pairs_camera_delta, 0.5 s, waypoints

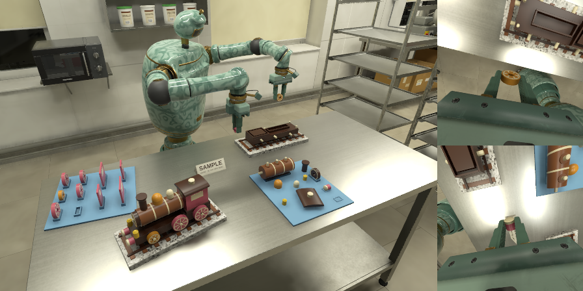R 76 -71 1155, 2 86 52, 44 46 -77, 20. L 313 -255 1452, 1 86 52, -90 24 -37, 37. Base. Camera 719, -1 -85 -52

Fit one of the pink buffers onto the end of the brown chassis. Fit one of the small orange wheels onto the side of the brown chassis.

R: position x=+0 y=+0 z=+0 grip=-4 | L: position x=+0 y=+0 z=+0 grip=-4 | base forward=+29 left=+29 turn_left=-0.3
